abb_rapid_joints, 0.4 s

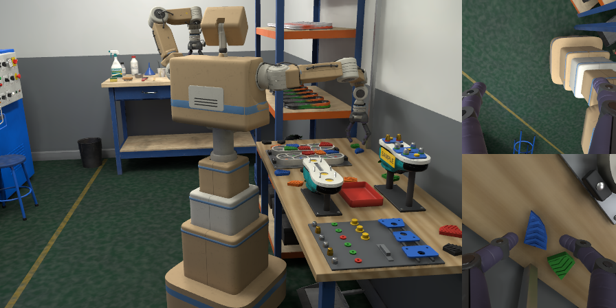R joints 101 53 -120 69 -71 14 25, 416 -503 60, 0 1 -100, 16 99 0, 50, tips 0 -34 146, 0 33 147. L joints -4 146 30 109 -82 58 -138, 286 371 385, 0 0 -100, 0 -100 0, 126, tips 0 75 146, 0 -74 147. Torso joints 488. Base. Camera -1619 -1163 649, 79 54 -30, 56 -83 -2
T_ROB_R: MoveAbsJ [101.4,53.5,-120.1,69.1,-71.4,13.6,25.5], vmax, fine, tool0;
T_ROB_R: g_MoveTo 49.8;
T_ROB_R: Set_thumb [0.0,-33.5,146.2];
T_ROB_R: Set_index [0.0,32.8,146.5];
T_ROB_L: MoveAbsJ [-3.5,146.3,30.2,108.6,-82.1,58.2,-138.1], vmax, fine, tool0;
T_ROB_L: g_MoveTo 126.1;
T_ROB_L: Set_thumb [0.0,74.5,146.0];
T_ROB_L: Set_index [0.0,-74.0,146.5];
Set_torso [487.7];
Set_base [0.0,0.0,0.0];

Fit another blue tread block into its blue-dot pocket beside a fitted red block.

T_ROB_R: MoveAbsJ [95.8,49.0,-119.9,59.3,-68.0,15.6,27.9], vmax, fine, tool0;
T_ROB_R: g_MoveTo 49.5;
T_ROB_R: Set_thumb [0.0,-33.3,146.1];
T_ROB_R: Set_index [0.0,32.5,146.5];
T_ROB_L: MoveAbsJ [-3.4,146.2,30.2,108.7,-82.2,58.3,-138.1], vmax, fine, tool0;
